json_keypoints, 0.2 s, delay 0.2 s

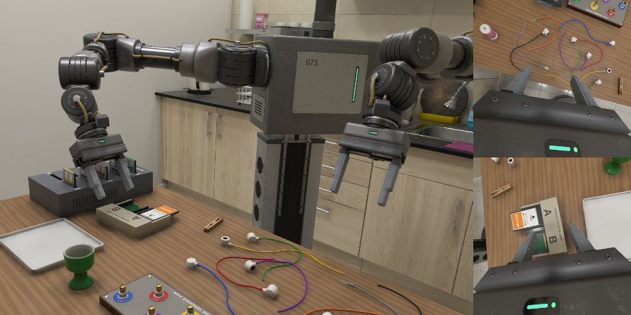R 296 -579 83, 45 36 -82, 62 -78 0, 65. L 577 -150 165, 32 -39 -86, -78 -62 0, 77. Camera 1181 -541 414, -93 25 -28, 24 97 5
{"right": {"points": [242.2, -622.0, 180.9, 269.9, -546.0, 82.6, 322.5, -612.6, 82.6]}, "left": {"points": [538.8, -102.5, 268.7, 539.1, -180.1, 165.1, 614.9, -119.6, 165.3]}}

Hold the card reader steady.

{"right": {"points": [256.0, -612.7, 152.7, 283.6, -536.7, 54.4, 336.3, -603.3, 54.4]}, "left": {"points": [538.9, -102.4, 268.8, 539.1, -180.0, 165.2, 614.9, -119.4, 165.4]}}
